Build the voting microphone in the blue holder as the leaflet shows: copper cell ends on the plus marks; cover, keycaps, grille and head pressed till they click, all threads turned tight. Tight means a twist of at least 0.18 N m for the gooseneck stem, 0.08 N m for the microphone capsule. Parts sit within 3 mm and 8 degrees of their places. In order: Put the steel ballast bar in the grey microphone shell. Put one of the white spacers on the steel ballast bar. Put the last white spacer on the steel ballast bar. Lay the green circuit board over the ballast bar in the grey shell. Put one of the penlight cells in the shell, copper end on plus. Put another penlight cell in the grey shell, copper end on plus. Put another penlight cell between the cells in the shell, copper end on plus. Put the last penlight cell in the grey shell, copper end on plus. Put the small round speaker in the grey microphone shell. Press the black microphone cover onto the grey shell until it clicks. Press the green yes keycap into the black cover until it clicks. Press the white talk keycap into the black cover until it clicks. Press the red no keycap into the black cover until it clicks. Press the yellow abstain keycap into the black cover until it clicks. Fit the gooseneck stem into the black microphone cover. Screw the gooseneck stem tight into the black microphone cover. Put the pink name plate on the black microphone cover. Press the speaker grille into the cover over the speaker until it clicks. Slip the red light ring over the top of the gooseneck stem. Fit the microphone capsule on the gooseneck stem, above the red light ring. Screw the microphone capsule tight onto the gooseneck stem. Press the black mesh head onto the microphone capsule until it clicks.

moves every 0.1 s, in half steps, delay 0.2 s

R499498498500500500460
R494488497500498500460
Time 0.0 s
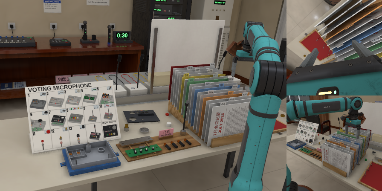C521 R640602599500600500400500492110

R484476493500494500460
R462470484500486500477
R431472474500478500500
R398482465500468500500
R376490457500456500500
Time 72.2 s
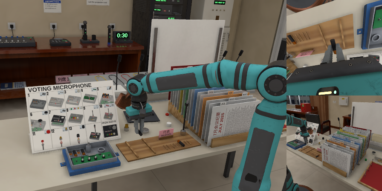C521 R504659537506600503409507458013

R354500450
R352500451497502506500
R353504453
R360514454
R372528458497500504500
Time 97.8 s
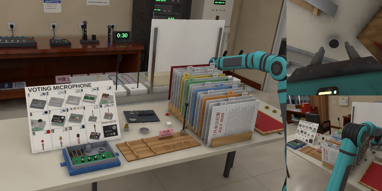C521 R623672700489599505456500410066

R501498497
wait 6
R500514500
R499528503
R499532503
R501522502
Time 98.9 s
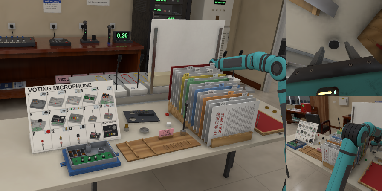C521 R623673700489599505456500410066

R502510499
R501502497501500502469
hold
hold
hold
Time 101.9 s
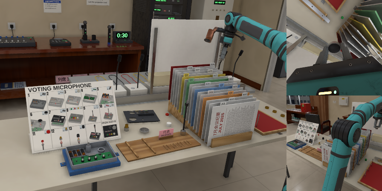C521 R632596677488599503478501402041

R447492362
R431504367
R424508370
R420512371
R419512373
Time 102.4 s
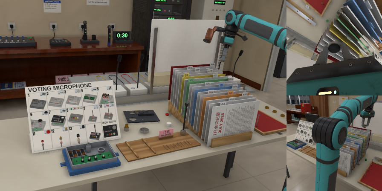C521 R621593646489599503478501402041

R417512374
R417512374
R416514373498502501500
R416514373
R414514374
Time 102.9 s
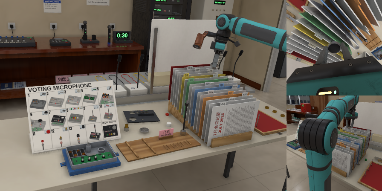C521 R602596617489599503478501402041

R415514375
R414516376
R409520381
R401528390499502503500
R394536399
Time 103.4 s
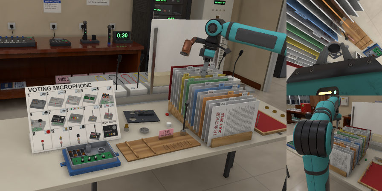C521 R583600588489599503477501403041

R387548411
R381554421
R378562432
R377564438
R376566440498502501500
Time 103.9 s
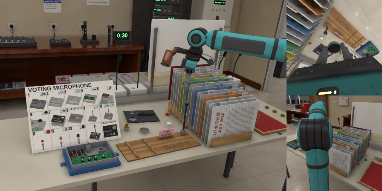C521 R558610568489599503476501403041

R375566443
R373566444
R374566446501502502500
R374566446
R374564446
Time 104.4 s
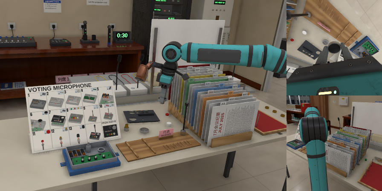C521 R529626555489599503475500403041

R372564445499502503500
R372562445
R371562443
R372560445
R372562445501502502500
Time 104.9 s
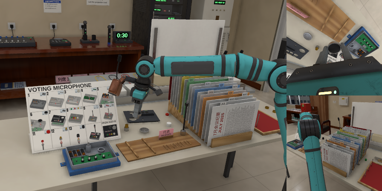C521 R501641542489599503474500404041

R377564447
R386572451
R402578455498502501500
R433582470
R464576484
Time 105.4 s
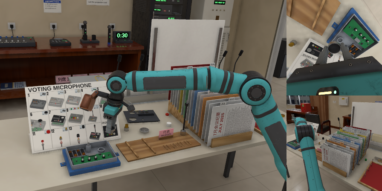C521 R473656530489599504473501404041

R487556493
R498536496
R502520499
hold
hold
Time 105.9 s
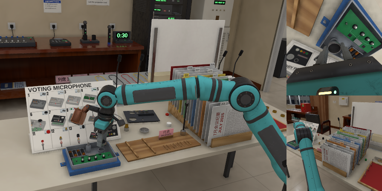C521 R466670527488599503472500404041

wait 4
R501498497
R501502497
R501506497
R502508499
R502508499
R502510499
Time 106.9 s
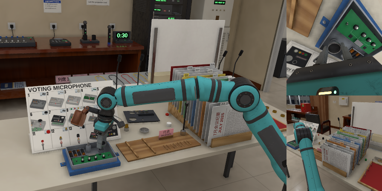C521 R465672527489599503472500404041

R502510499
R502508499
R502506499
R504504498
hold
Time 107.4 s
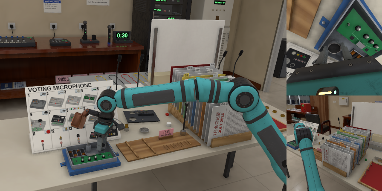C521 R465675528488599503472500404041

hold
hold
R502496499500500500510
R502496499500500500504
hold
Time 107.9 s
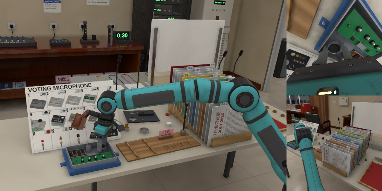C521 R465676527488599503472500404041

R501498497
R501490497
R501474497
R504446498
R504420498500500496500
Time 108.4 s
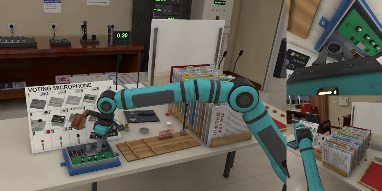C521 R465675527488599503472500404045

R505398497498500492500
R504382498497500486500
R506412499497500486500
R506478499498500488500
R505532497497500490493
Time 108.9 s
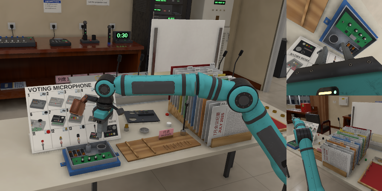C521 R466655527494600502472500404045

R504546498
R502528499
R504510498
hold
hold
